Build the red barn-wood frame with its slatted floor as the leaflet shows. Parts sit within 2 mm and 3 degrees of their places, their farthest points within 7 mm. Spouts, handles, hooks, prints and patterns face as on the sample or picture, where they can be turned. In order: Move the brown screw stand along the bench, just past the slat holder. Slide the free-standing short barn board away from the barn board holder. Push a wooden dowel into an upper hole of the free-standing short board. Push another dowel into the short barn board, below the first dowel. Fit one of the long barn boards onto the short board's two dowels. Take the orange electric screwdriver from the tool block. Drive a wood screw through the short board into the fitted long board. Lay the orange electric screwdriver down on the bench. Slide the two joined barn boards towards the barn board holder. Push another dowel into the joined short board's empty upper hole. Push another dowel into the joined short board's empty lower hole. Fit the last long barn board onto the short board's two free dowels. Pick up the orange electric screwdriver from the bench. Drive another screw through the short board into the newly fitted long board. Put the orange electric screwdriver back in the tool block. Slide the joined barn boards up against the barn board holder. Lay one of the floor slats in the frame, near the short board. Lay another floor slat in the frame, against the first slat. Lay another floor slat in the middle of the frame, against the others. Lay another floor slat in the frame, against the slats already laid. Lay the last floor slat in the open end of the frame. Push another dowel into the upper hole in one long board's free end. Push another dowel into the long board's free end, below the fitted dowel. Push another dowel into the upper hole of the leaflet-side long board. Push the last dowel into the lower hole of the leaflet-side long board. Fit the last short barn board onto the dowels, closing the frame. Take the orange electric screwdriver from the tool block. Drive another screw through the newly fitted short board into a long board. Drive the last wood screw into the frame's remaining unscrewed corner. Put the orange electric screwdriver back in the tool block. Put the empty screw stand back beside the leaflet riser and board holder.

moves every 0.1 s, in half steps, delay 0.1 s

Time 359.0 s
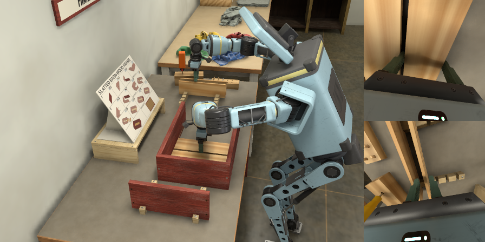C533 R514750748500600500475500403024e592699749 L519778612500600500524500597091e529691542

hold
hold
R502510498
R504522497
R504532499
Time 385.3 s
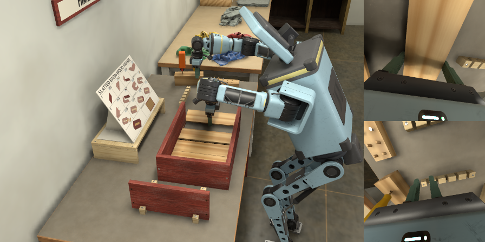C533 R517750758500600500476500403024e594701751 L535776675505598521523479595091e524687595

L499496496492500501500
L499498496486500502500
R502498500 L499502494483500505500
L499504492481500505500
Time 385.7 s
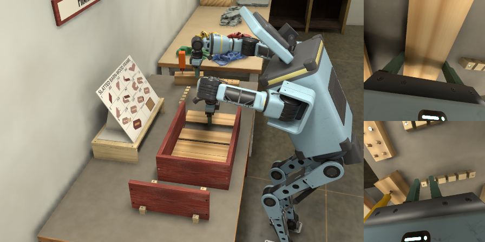C533 R517750758500600500476500403024e594701751 L534777675504599514523485596091e525686597

L499504492481500505500
R500500500 L499504494485500505500
L499502496490500502500
L499502496494500501500
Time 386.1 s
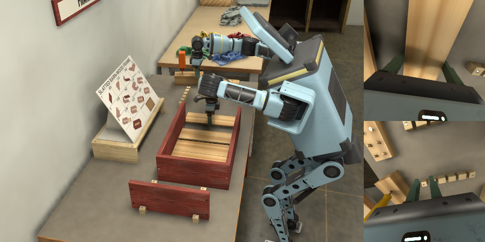C533 R517750758500600500476500403024e594701752 L534778673501600502524498597091e527686604

L500502498496500501500
hold
hold
hold
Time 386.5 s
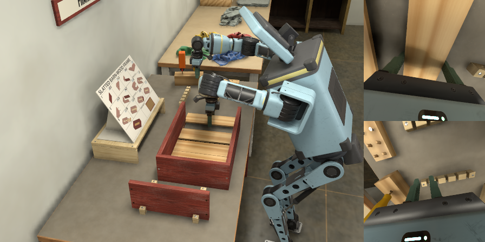C533 R517750758500600500476500403024e594701751 L534779673500600500524500597091e527686605

L497498482
L492498465
L489498459
L492500465
